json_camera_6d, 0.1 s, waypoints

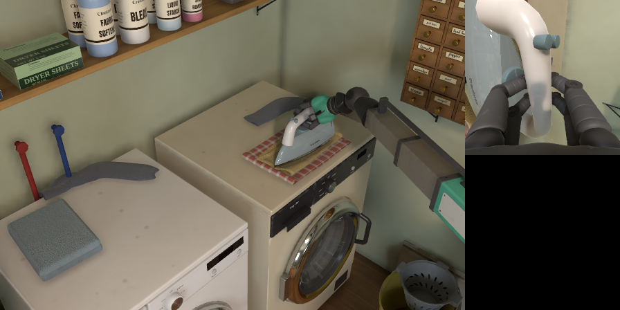R 229 -135 1724, -60 14 79, -44 -88 -18, 0, tips 18 -12 145, 18 -4 142, -18 4 145, -18 -5 145. Camera 1062, -2 -80 -60
{"arm": {"position": [0.229, -0.135, 1.724], "rotation": [-0.665, 0.456, -0.591, -0.443, -0.878, -0.180], "gripper": 0.000, "thumb": [0.018, -0.012, 0.145], "index": [0.018, -0.004, 0.142], "middle": [-0.018, 0.004, 0.145], "ring": [-0.018, -0.005, 0.145]}}

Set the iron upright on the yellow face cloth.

{"arm": {"position": [0.231, -0.131, 1.725], "rotation": [-0.665, 0.453, -0.593, -0.446, -0.879, -0.171], "gripper": 0.000, "thumb": [0.019, 0.020, 0.125], "index": [0.018, -0.037, 0.112], "middle": [-0.018, -0.038, 0.109], "ring": [-0.018, 0.038, 0.110]}}
